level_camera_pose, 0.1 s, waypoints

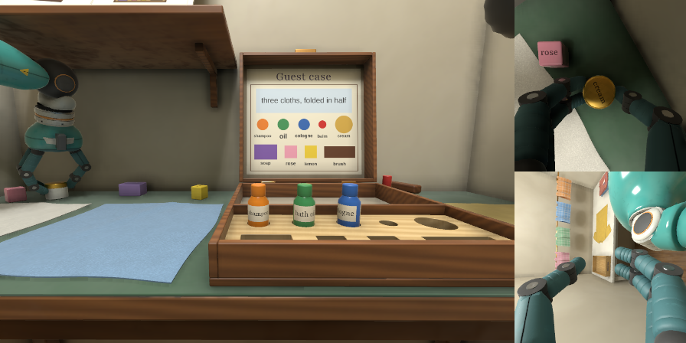R 327 -339 13, -43 38 -82, -7 89 45, 36, tips 0 -27 146, 12 26 147, -12 26 147. L -465 88 481, -29 94 21, 57 -1 82, 31, tips 0 24 145, 12 -24 146, -12 -24 146. Base. Head 0 7. Camera 121, 0 12 99, 100 0 0
R582415253457538418493589545036t500500500i500500500m500500500 L384522370471594521557499582031t500500500i500500500m500500500 B500500500 E500500

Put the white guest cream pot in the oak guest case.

R575416261446532422508594533036 L384522370471593521558499582017t500487496i500511497m500510497 E496503
